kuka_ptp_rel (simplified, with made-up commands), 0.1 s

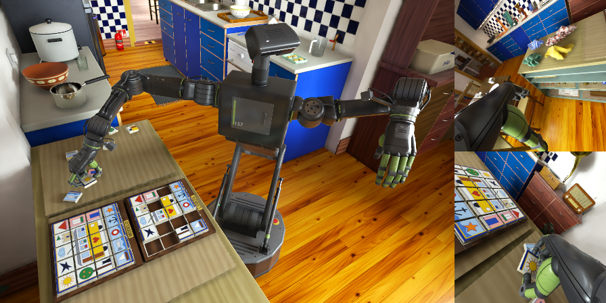R joints 109 84 -117 97 66 -53 44, 479 -517 58, 0 0 -100, 93 -37 0, 27, tips 16 19 107, 16 76 108, 7 45 63, -10 43 56, -22 41 51. L joints 51 108 -15 115 106 -83 19, 326 430 311, 0 0 -100, -100 0 0, 96, tips 15 12 123, 21 -106 124, 4 -106 125, -13 -107 122, -28 -104 102. Torso joints 329. Base. Camera 1016 185 813, -75 -23 -62, -32 95 4

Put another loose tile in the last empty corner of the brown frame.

R: PTP_REL {A1 -1.06, A2 -3.06, A3 0.53, A4 1.54, A5 -2.41, A6 -2.17, A7 6.29}
R: GRIP(11.5)
